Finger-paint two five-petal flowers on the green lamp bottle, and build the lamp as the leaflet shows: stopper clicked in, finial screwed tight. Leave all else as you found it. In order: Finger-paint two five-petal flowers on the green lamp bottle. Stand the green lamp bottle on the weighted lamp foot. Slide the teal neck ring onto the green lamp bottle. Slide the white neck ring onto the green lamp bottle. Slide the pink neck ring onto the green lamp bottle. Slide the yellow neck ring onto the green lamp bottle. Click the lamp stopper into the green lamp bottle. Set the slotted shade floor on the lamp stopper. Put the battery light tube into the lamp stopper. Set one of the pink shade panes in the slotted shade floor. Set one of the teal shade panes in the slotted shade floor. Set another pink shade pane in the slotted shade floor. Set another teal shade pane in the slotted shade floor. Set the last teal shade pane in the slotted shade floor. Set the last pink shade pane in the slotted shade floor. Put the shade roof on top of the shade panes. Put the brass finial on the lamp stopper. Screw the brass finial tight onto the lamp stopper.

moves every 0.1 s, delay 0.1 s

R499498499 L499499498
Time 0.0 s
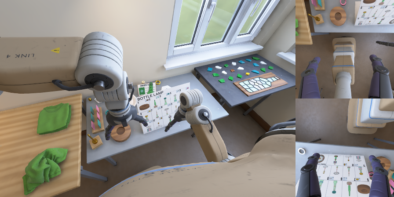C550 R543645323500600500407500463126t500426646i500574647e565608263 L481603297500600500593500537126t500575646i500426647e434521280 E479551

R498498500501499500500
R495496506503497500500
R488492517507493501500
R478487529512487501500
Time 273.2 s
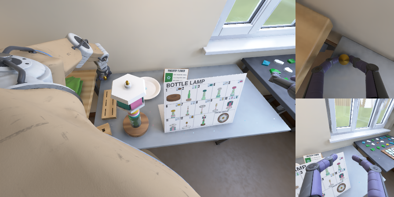C554 R612565320529534590595501469037t500473646i500527646e625523212 L417659412478593530580500560020t500517646i500480646e434560346 E540555

hold
hold
hold
hold
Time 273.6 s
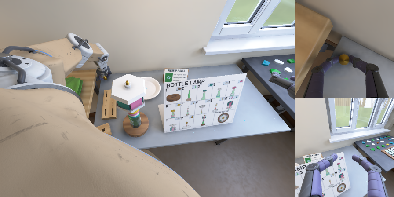C554 R612565320529534590595501469037t500473646i500527646e625523212 L417659412478593530580500560020t500517646i500480646e434560346 E540555

hold
L500487497
L502477496
L510472489500503500500
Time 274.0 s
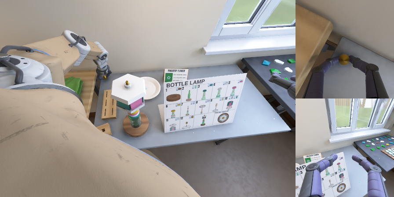C554 R612565320529534590595501469037t500473646i500527646e625523212 L417656412477593530580500560020t500517646i500480646e432558346 E540555

L521471481499507500500
L530468474499511500500
L536467470500514500500
L538467468500516500500
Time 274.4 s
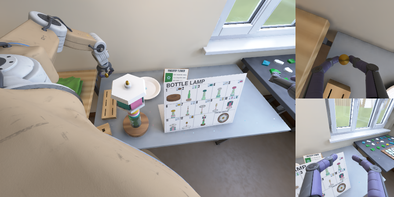C554 R612565320529534590595501469037t500473646i500527646e625523212 L428644404481593533587500550020t500517646i500480646e420544346 E540555

L538466468499518500500
L539466468499519500500
L537468469499517500500
L535469471499515500500
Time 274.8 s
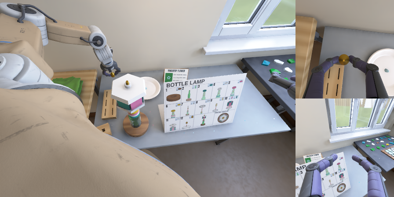C554 R612565321529534590595501469037t500473646i500527646e625523212 L445630391491592537597500525020t500516646i500480646e411537342 E540555

L531473475499512500500
L523480481499508501500
L515487487499504501500e511492507
L508492493
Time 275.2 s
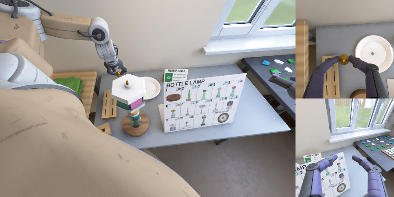C554 R612565321529534590595501469037t500473646i500527646e625523212 L456620382496592538600500510020t500516646i500480646e412534342 E540555

hold
hold
hold
L500498498
